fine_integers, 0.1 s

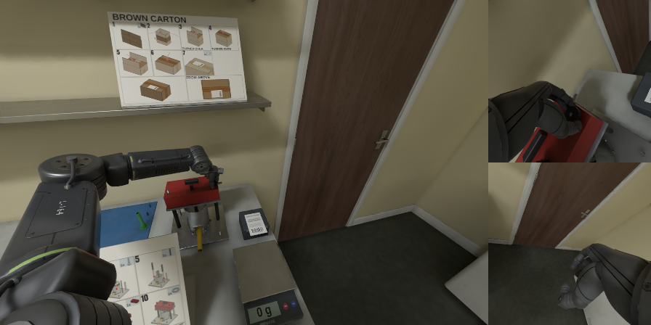R 493 -269 434, 0 0 -100, 100 0 0, 17, tips 14 19 90, 14 60 91, 5 37 63, -9 34 55, -18 33 50. L 566 449 251, -3 0 -100, -93 -36 3, 23, tips 14 -22 104, 20 -57 105, 5 -57 105, -8 -34 54, -18 -33 49. Base. Head 30 31. Camera 131 45 714, 74 43 -52, 50 -87 0
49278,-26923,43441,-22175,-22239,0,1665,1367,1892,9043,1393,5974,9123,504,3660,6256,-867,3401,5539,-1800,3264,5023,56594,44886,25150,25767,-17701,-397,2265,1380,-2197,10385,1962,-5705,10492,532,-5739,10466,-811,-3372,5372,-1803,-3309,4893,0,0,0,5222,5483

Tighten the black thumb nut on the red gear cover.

49299,-26901,43436,-22181,-22238,-8,1643,1372,1876,9050,1387,5983,9127,504,3667,6294,-873,3411,5602,-1784,3264,5057,56625,45110,25249,19582,-24492,-209,690,1379,-3670,10003,1866,-4801,10293,499,-5000,10273,-813,-3372,5255,-1700,-3307,4776,-10,-1,1,5200,5488
